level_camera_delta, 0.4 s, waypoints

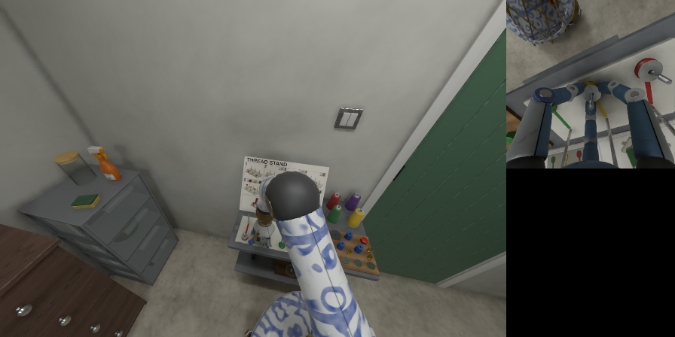R 47 755 384, 0 100 -1, -39 1 92, 25, tips 0 -19 146, 18 11 147, -17 10 146. Base. Camera 784, 0 65 76, 100 0 0

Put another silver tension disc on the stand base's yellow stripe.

R508475492500498500506t500496499i503502499m497501499 B500500500
